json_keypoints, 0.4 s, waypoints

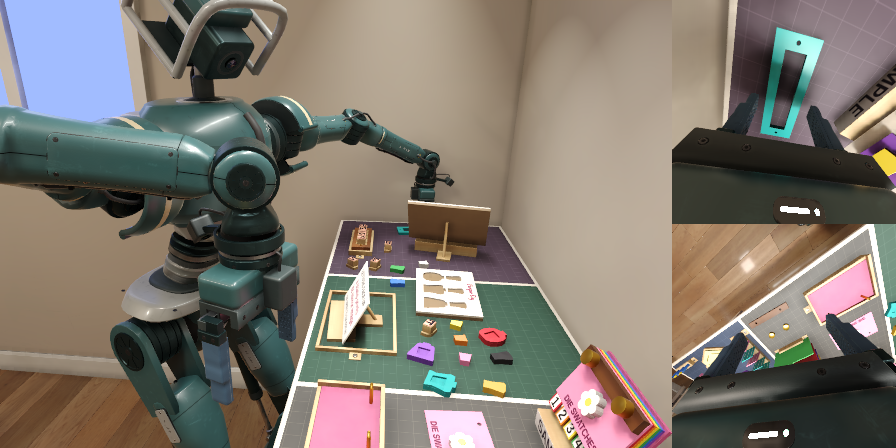R 376 -339 1051, 0 0 -100, 0 100 0, 110. L 255 753 843, -3 2 -100, 44 -90 -3, 69. Base. Camera 642 -680 1364, -42 84 -34, 90 45 0
{"right": {"points": [376.1, -339.3, 1170.8, 376.1, -404.3, 1050.8, 376.2, -274.3, 1050.8]}, "left": {"points": [257.8, 751.0, 963.0, 274.1, 713.1, 841.9, 235.2, 792.8, 844.2]}, "base": [0.0, 0.0, 0.000]}

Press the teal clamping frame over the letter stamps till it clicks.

{"right": {"points": [376.3, -339.0, 1171.2, 376.2, -404.0, 1051.2, 376.4, -274.0, 1051.2]}, "left": {"points": [259.3, 750.6, 935.2, 270.3, 723.6, 814.4, 242.1, 781.6, 816.1]}, "base": [-0.6, 0.0, 0.000]}
